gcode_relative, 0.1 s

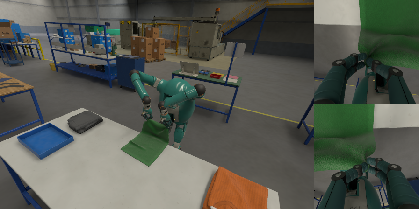R 381 -101 160, -31 -12 -94, 5 -99 11, 0, tips 0 -5 141, 12 8 145, -12 8 144. L 384 105 157, -29 11 -95, -4 -99 -11, 0, tips 0 7 142, 12 -8 145, -12 -11 145. Base. Camera 1377 558 909, -78 -44 -45, -52 86 5

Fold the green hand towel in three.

T1 G91 G1 X-4.0 Y-0.2 Z0.5
T2 G91 G1 X-4.2 Y0.0 Z1.0
